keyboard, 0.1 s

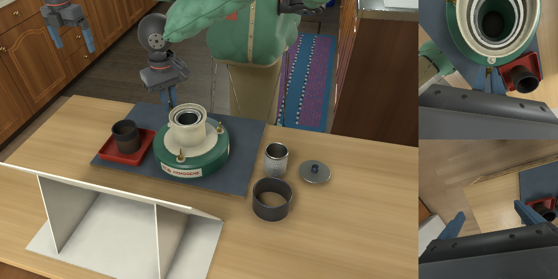R -439 439 917, 0 100 0, 94 0 -34, 110. L -142 532 716, 0 100 0, -85 0 -53, 12. Camera 663, -4 68 73, 100 6 0

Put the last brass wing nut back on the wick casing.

L> a1 r2 s3 q8 x12
